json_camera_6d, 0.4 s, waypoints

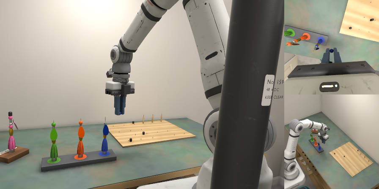R -90 69 800, -5 99 16, 72 -7 69, 13. Base. Camera 376, 6 -99 -15
{"arm": {"position": [-0.090, 0.069, 0.800], "rotation": [-0.689, -0.148, 0.710, 0.723, -0.072, 0.687], "gripper": 0.013}, "base": [0.000, 0.000, 0.000]}

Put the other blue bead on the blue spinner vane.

{"arm": {"position": [-0.137, 0.062, 0.754], "rotation": [-0.653, -0.155, 0.741, 0.755, -0.059, 0.653], "gripper": 0.000}, "base": [0.000, 0.000, 0.000]}
